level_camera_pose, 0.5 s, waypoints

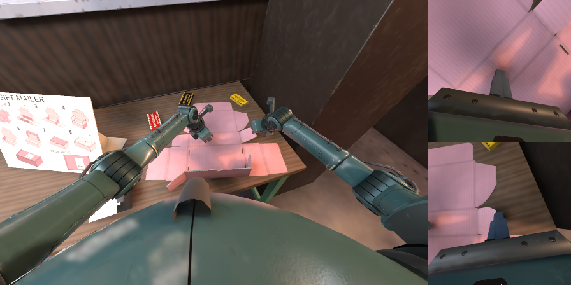R 194 546 512, -9 82 56, 98 -2 20, 0. L -26 588 491, 33 92 24, 57 1 -82, 0. Base. Head -5 52. Camera 1385, 0 78 62, 100 0 0
R548637378491582556598498520000 L494647373533592524557501418000 B500500500 E500500

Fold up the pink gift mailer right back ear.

R553646378489582556598499520000 L493650372533592523557500418000
